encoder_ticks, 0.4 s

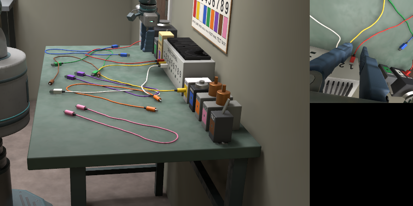R joints 18 37 92 10 53 -15, 605 -144 96, 3 14 -99, 15 98 15, 25. Torso joints 137. Base. Camera -103 -1679 520, 41 84 -36, 90 -43 4
2247,2465,3091,2166,2651,1878,25,137,0,0,2048

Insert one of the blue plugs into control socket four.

2119,2445,3126,2167,2633,1890,25,137,0,0,2048
